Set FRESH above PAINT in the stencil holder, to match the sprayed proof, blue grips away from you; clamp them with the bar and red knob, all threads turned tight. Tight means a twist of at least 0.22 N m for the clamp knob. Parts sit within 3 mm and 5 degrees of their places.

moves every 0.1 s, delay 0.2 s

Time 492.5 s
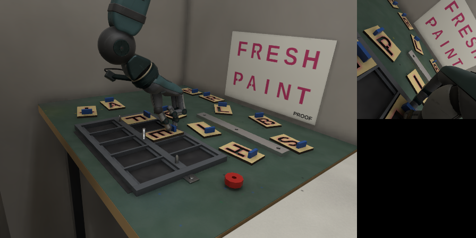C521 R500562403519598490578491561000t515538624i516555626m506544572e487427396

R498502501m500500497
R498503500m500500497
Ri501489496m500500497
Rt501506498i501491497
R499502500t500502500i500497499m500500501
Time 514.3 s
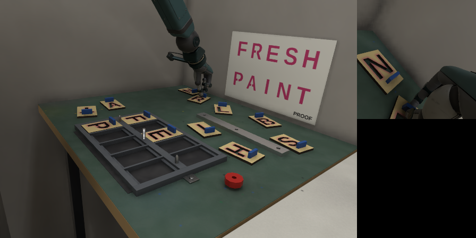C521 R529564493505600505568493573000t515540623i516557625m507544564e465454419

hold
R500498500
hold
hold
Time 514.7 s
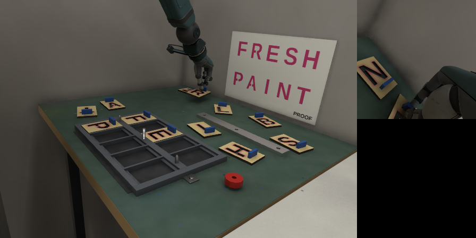C521 R529558493505600505568493573000t515540623i516557625m507544564e467446421

R498499495
R496499488500501500500
R493498476500502500500
R489498467501503500500
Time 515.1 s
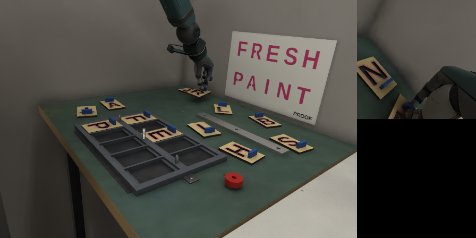C521 R529558492505600504568493573000t515540623i516557625m507544564e467445421

R485497458501504499500
R482497453501504499500
R480496451500504499500
R479496450500504500500
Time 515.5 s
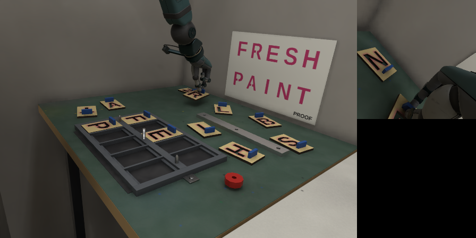C521 R525557479506600506570492570000t515540623i516557625m507544564e470433420

R478496451500504500500
R477497452500504499500
R475497453500504499500
R473497453500505499500
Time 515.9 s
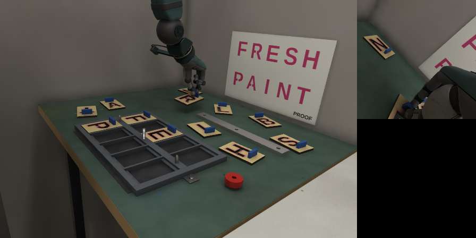C521 R517555459508599506574490566000t515540623i516557625m507544564e474422416

R472496454501505499500
R471497455500505499500
R470501456500505499500
R470505458500505499500
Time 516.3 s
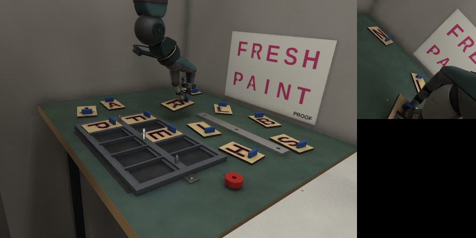C521 R507554439510599507578488561000t515540623i516557625m507544564e477417412

R471509464500504500500
R475510470500503500500
R481509478500502499500
R488507485500502499500
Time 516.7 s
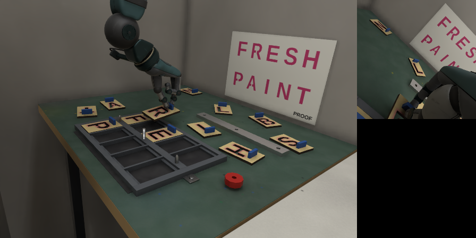C521 R496555422512599507582486556000t515540623i516557625m507544564e480420408

R495503493500501500500
R498501498
R500500500
Rt502508498m500501499
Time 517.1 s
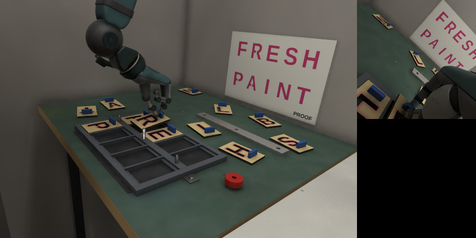C521 R490558415513599507583485554000t515540623i516557625m507544564e482425406

hold
R501499500501502501500
R501499499502504503500
R500501499502503502500
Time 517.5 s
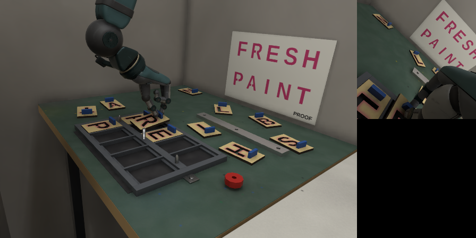C521 R490558415513599507583486554000t516540624i516557625m507545563e482425406

R500504500
R500506500
R500506500
R499504499
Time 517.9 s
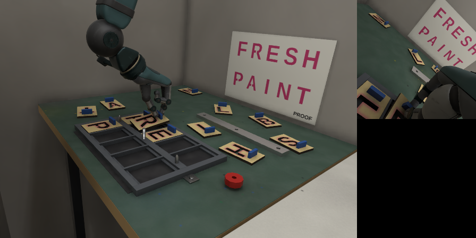C521 R490559415511599508585487550000t516540624i516557625m507545563e482425405

R499503499
R500504499
R501506499
R501505499
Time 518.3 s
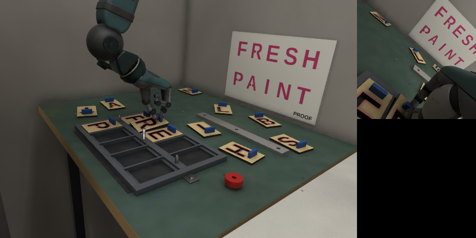C521 R490560415511599508585486550000t516540624i516557625m507545563e482427405

R501504499
R501504500
R500504500
R499502501
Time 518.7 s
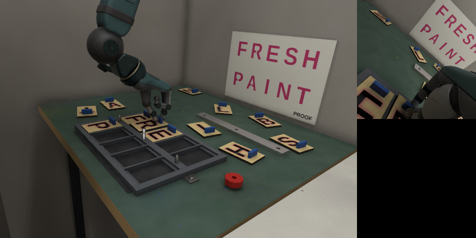C521 R490562415511599508585486550000t517541624i516558625m507545563e482429405

Rt500505498i501493497
R500503501t500501499i500497499
Rt501499500i500501500
Rt501496500i500503500
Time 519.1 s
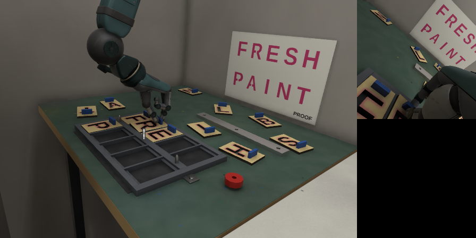C521 R490563415511599509585486550000t516541624i516558625m507545563e482429405

hold
hold
Rt501497501i500499500
Rt501496502i500498500
hold
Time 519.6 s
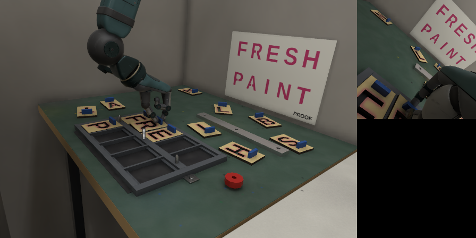C521 R490563415511599509585486550000t515540623i516561625m507545563e482429405

Rt502495502
hold
R499502500t502494502
R499501500
R500500500t502493502
R500500500
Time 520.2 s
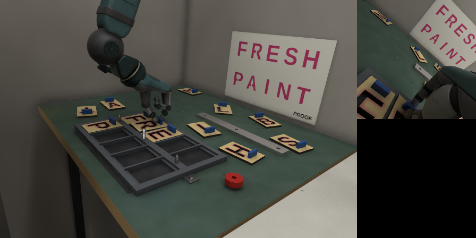C521 R490563415511599509585486550000t516539623i516560625m507545563e482429405

hold
Rt499501501i500497501m499498512
R499501500t498504500
Rt498505500i500495500
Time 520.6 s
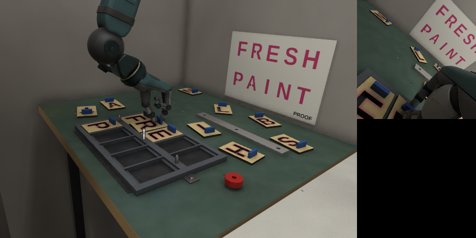C521 R490562415511599509585486551001t517536624i516560625m507545563e482429405

Rt499505500i500499500
Rt500503499i501494498m500501500
Rt501507497i502490496m500500497
Rt500509496i502487495
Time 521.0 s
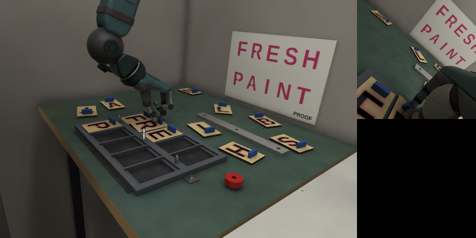C521 R490562415511599509585487551000t516540625i516558626m506543574e482429406

R499501499t501510496i502488496m500500497
R498501498m500500497
R498502498m500500497
R499503499t501508497m500500497
hold
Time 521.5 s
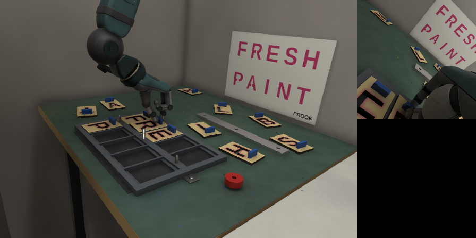C521 R490562415511599509585486551000t516541624i516558626m506544571e482429405

Rt500506498i501491497m500500498
Rt500502499i500497499m500500501
Rt500499500i500501500
Rt500496500i500503500
Rt500494501i500504500
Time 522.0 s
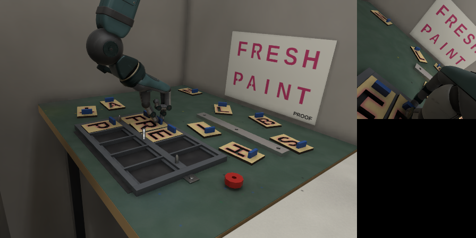C521 R490563415511599509585486551000t516541623i516559626m506544568e482429405

Rt500494501
Rt500494501
Rt500493502
Rt500493502
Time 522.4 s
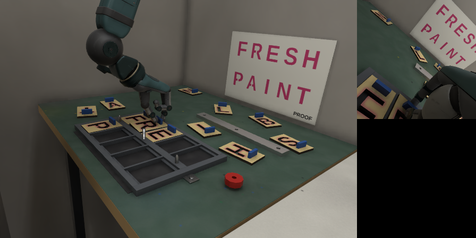C521 R490563415511599509585486550000t516540623i516563626m506544569e482430405

Rt500492502
Rt500492502
Rt500491502
hold
Rt499492502
Rt499492502
Rt499492502
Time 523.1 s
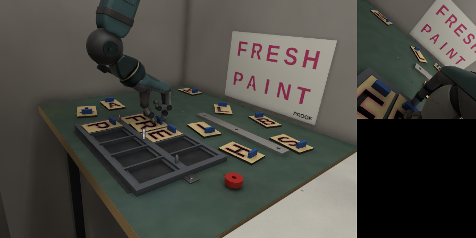C521 R490562415511599509585486550002t516537623i516563626m506544569e482429405

R499503499t499492502
Rt499492502
hold
Rt499492502
Rt499492502
hold
Rt499500501i500492499m500500505
Rt499501501
Rt499502501i500495500m500500504
Rt499503500i500499499
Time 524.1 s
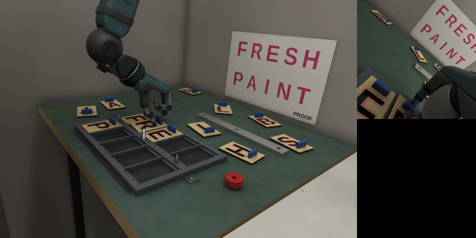C521 R490562415511599509585487550001t516536624i516561626m506544570e482429405

Rt500504500
Rt500503500
Rt500502501
Rt500499500i501494499
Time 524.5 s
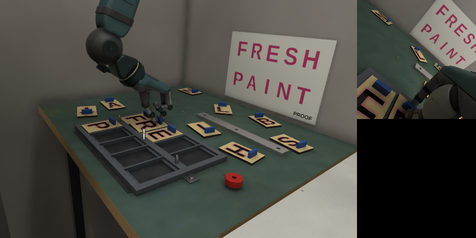C521 R490563415511599508585487551000t515541624i515561626m506544574e482429405

Rt501503498i502489497m500500497
Rt501506497i502486496
R500501500i502488496m500500497
R500498500m500500497
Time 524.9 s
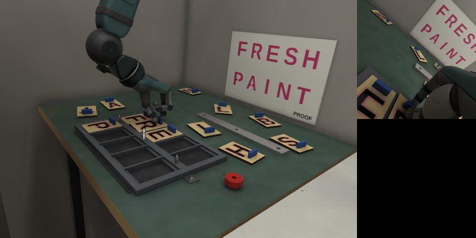C521 R490563415511599509585486550000t515542623i516560626m506544573e482429405

R500495500m500500497
R500491499t501508497m500500497
R500491500
R500493500i501491497m500500497
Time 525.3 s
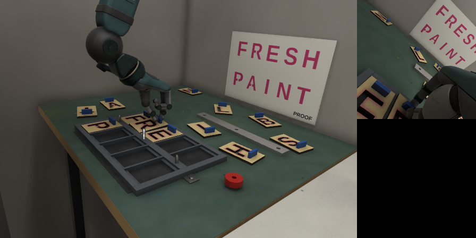C521 R490561415511599508585487551000t515541624i516558625m506544569e482429405

hold
Rm500500497
hold
Rm500500497
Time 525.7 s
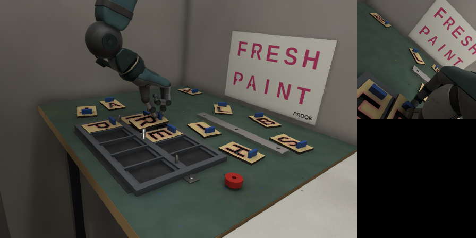C521 R490559415511599508585486551000t515541624i516558625m506544566e482426405

hold
R501499500500500499500
R501497500500499497500
R501498500500499497500
R500502500
R500505500
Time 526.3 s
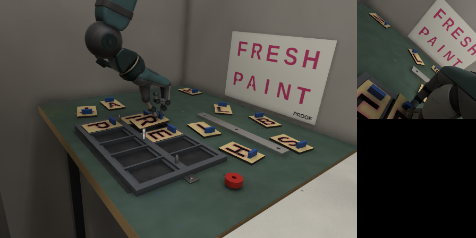C521 R490558415512599509585485551000t515541624i516558625m506544563e482426405

R500506500
R500505500
R499503499
R499503499
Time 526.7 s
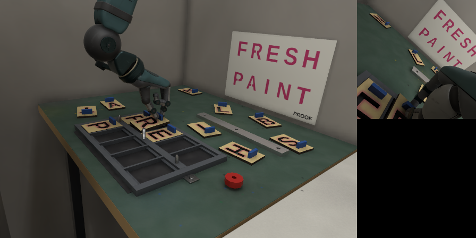C521 R490560415514599509584484551000t515541624i516558625m506544563e482428405

R500506500
R501506500
hold
R501501500
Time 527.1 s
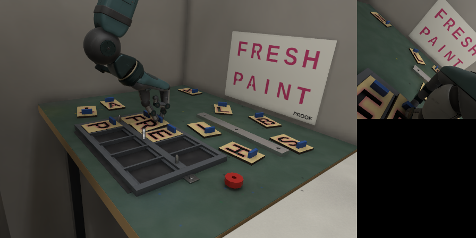C521 R490562415514599509584484551000t515541624i516558625m506544563e482430405

R500502500
R500502501
hold
Rt501504499i501495499
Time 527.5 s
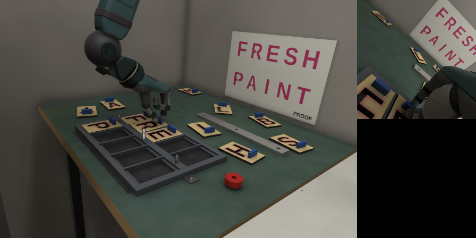C521 R490563415514599509584484551000t515541624i516558625m506544563e482431405

Rt501500500i500499500
Rt500498500i500502500
Rt500496500i500503500
hold
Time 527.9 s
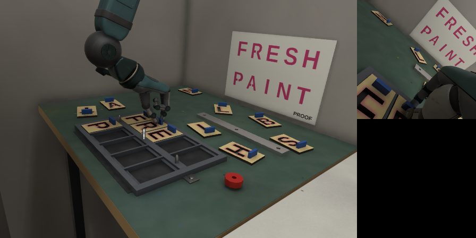C521 R490563415514599509584484551000t515541624i516559626m506544563e482431405

hold
Ri500499500
hold
R500500501
R502500502
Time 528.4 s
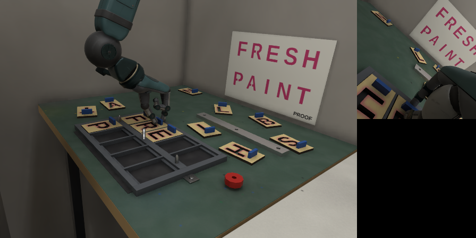C521 R490563415514599509584484551001t515537624i516561626m506544563e482431405

hold
hold
hold
R500497500
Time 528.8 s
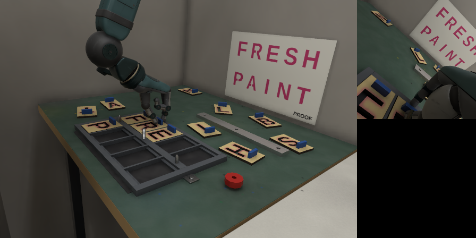C521 R491563415513599509584484551001t515537624i516561626m506544563e482431405

R500493500
R500490500
R499489501500499500500t500496500i499503499m500500501
R495490505498496499500t500494500m500500502
R488493509497492498500m500499507
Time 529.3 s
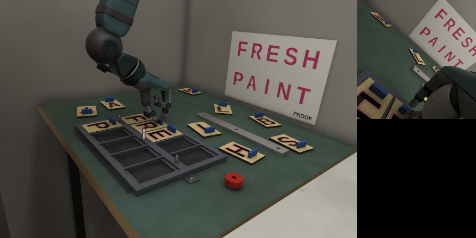C521 R491561415514599509584484551001t515537624i516561626m506544563e482428405

R477494517494485496500m500499505
R466494523491477493500t500498501m500498505
R456497528489471491500m500499504
R449501528489467489500m500500502
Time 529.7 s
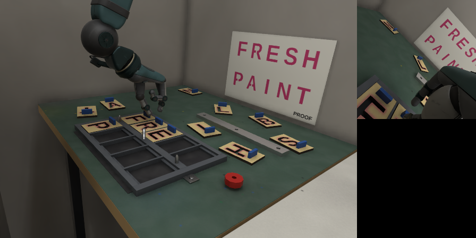C521 R486557419516599506577484562007t515531624i515564625m507543568e479425410

R446503526489465488500m500500502
R444504522489464487500m500501502
R444505518490464486500
R445505514492465486500
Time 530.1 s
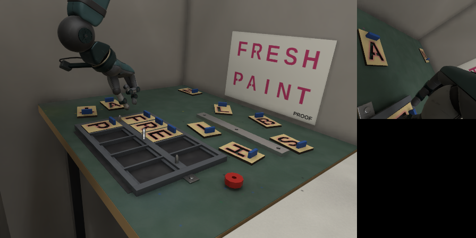C521 R467557428530595501539486591008t515530625i515564625m507542571e465428425

R451504510493468487500m500501502
R458504506495473489500
R470503503497480492500
R480502502498487495500
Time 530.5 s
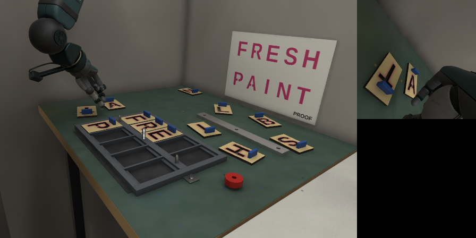C521 R446558433547588509489495599009t515530625i515564625m507543573e445433438

R490501501499494498500
hold
R499500500500500500500
hold
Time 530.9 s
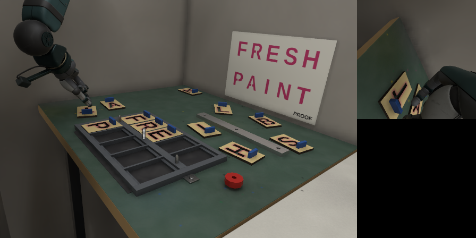C521 R437559434552584517469500595009t515530625i515564625m507543574e436436441

hold
R500503501
R500506500
R500510500500500500500
R500513500
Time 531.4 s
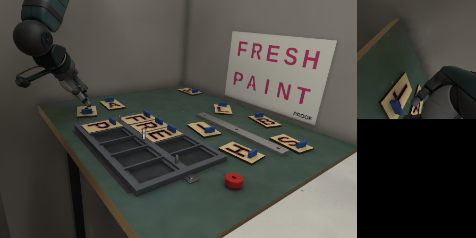C521 R437559434552584517469500595009t515530625i515564625m507543574e435436441

R500512500
R499508500
R499504500
R500501500
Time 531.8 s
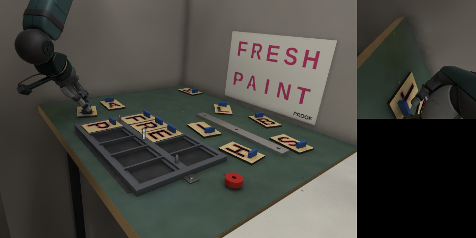C521 R437564434552584517469500595009t515530625i515564625m507543574e435440441

hold
Rt500506500i500497501
hold
Rt500506499i501495500
Rt500506500i501493500
